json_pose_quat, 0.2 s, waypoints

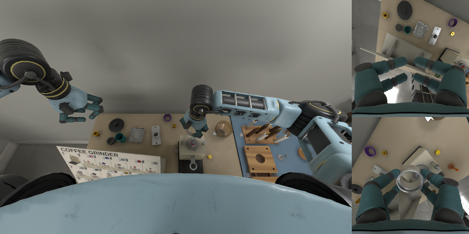R 345 -74 988, 1 1 -100, -70 -72 -1, 38, tips 19 -27 130, 19 27 130, -19 27 130, -19 -27 131. L 333 299 1127, 0 0 -100, 34 -94 0, 11, tips 19 14 109, 19 -13 109, -19 -13 109, -19 13 109. Base. Head 0 62. Camera 118 1 1524, 47 0 -88, 0 -100 0
{"right": {"position": [0.345, -0.074, 0.988], "rotation": [0.005, -0.927, 0.375, -0.004], "gripper": 0.038, "thumb": [0.019, -0.027, 0.130], "index": [0.019, 0.027, 0.130], "middle": [-0.019, 0.027, 0.130], "ring": [-0.019, -0.027, 0.131]}, "left": {"position": [0.333, 0.299, 1.127], "rotation": [0.000, -0.985, -0.171, 0.001], "gripper": 0.011, "thumb": [0.019, 0.014, 0.109], "index": [0.019, -0.013, 0.109], "middle": [-0.019, -0.013, 0.109], "ring": [-0.019, 0.013, 0.109]}, "base": [0.000, 0.000, 0.000], "head": [-0.001, 1.080]}

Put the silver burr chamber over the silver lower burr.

{"right": {"position": [0.305, -0.084, 0.997], "rotation": [0.003, -0.898, 0.439, 0.000], "gripper": 0.024, "thumb": [0.018, -0.018, 0.127], "index": [0.019, 0.011, 0.126], "middle": [-0.019, 0.012, 0.126], "ring": [-0.019, -0.011, 0.126]}, "left": {"rotation": [0.001, -0.985, -0.171, 0.000], "index": [0.019, -0.014, 0.109]}, "head": [-0.003, 1.080]}
